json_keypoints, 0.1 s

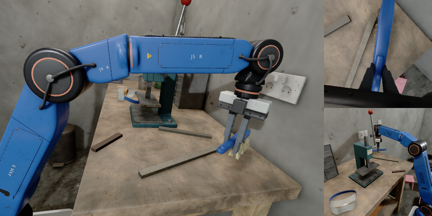R 976 -168 68, -1 -1 -100, 56 -83 0, 22. Camera 626 -547 321, 27 91 -32, 96 -24 13
{"arm": {"points": [976.6, -166.6, 188.2, 964.1, -150.7, 68.1, 987.5, -185.0, 68.3]}}

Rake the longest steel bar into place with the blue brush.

{"arm": {"points": [976.7, -166.7, 188.0, 971.3, -159.5, 67.9, 982.6, -176.0, 68.1]}}
